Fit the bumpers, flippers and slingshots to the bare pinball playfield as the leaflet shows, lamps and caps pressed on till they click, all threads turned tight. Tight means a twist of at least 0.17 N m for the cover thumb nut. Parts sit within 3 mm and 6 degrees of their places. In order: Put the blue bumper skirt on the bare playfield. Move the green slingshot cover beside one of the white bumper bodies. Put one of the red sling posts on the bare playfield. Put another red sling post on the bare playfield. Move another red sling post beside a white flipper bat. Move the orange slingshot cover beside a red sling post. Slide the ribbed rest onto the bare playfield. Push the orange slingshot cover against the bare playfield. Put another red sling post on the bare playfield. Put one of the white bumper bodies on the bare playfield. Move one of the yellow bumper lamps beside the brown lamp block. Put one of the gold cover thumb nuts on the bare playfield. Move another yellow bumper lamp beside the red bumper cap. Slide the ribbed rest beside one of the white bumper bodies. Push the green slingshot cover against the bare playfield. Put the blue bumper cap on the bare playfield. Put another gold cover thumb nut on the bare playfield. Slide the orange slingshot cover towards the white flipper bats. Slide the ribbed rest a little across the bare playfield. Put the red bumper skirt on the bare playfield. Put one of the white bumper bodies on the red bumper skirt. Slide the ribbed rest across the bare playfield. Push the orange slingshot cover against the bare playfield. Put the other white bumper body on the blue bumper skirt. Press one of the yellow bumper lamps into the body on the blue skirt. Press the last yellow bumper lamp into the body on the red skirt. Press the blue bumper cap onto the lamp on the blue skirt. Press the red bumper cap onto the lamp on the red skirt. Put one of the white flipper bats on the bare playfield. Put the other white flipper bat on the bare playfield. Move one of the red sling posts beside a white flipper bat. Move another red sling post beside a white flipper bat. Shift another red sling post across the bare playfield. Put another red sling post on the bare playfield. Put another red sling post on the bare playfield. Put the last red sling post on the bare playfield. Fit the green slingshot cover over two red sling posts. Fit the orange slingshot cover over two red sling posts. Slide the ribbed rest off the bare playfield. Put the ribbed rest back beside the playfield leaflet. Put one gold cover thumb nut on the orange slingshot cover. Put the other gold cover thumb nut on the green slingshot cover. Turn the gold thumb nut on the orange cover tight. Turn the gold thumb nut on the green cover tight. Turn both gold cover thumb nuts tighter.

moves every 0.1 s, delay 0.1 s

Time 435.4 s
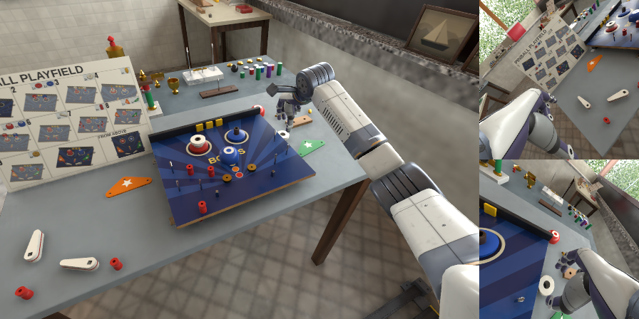C544 R540614413500600500484500599054t515512625i524581625m506581625r490540567l479539560e580590319 L374582287500600500510500401073t515513623i515394624m506457575r490460566l478461559e367581197 E487544

R501525501
R501529502
R500526501
R500519500
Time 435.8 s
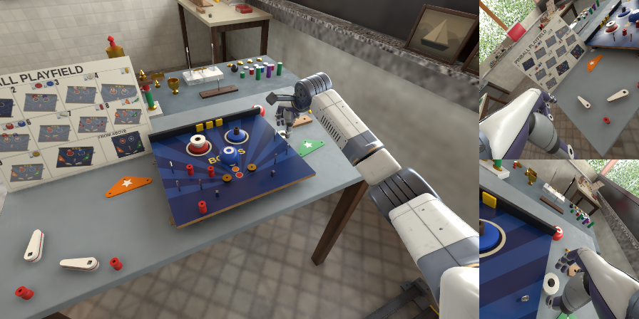C544 R540625414500600500484500599054t515512625i524581625m506581625r490540567l479539560e579594317 L374582287500600500510500401073t515513623i515394624m506457575r490460566l478461559e367581197 E487544

R500509500
hold
hold
hold
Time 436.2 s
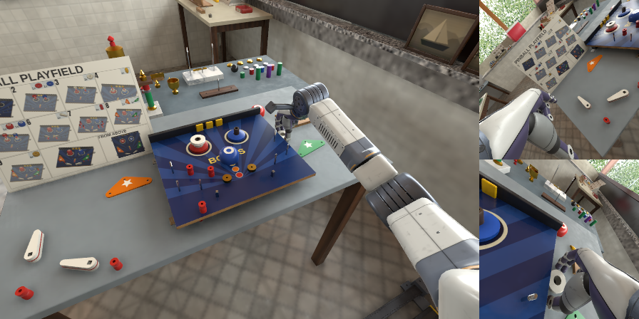C544 R540628414500600500484500599054t515512625i524581625m506581625r490540567l479539560e579595316 L374582287500600500510500401073t515513623i515394624m506457575r490460566l478461559e367581197 E487544

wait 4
Rt500505500i500495500m500495500
hold
Rt500505500i500495500m500495500
Rt500504500i500495500m500495500
Rt500504500i500495500m500495500
